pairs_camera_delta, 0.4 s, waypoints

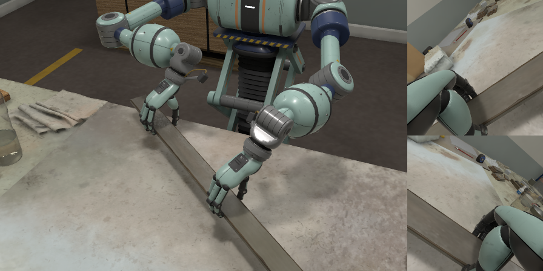R -116 -27 1336, 4 80 60, -86 33 -38, 52, tips 14 12 125, 21 79 126, 4 79 126, -13 79 122. L 62 152 1087, 4 80 60, 87 -32 37, 52, tips 15 -20 124, 21 -87 126, 4 -86 126, -12 -87 121. Camera 845, -4 -80 -60

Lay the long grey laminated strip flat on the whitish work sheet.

R: position x=-13 y=+2 z=-2 rotation rx=-0.4 ry=-8.0 rz=-5.9 grip=-15 thumb thumb_x=+0 thumb_y=+13 thumb_z=-1 index index_x=+0 index_y=-9 index_z=-1 middle middle_x=+0 middle_y=-3 middle_z=+0 ring ring_x=+0 ring_y=-2 ring_z=+0 | L: position x=+39 y=-22 z=+27 rotation rx=-0.5 ry=-8.2 rz=-6.3 grip=-15 thumb thumb_x=+2 thumb_y=-20 thumb_z=-5 index index_x=+0 index_y=+6 index_z=+0 middle middle_x=+0 middle_y=+14 middle_z=-2 ring ring_x=+0 ring_y=+3 ring_z=+0
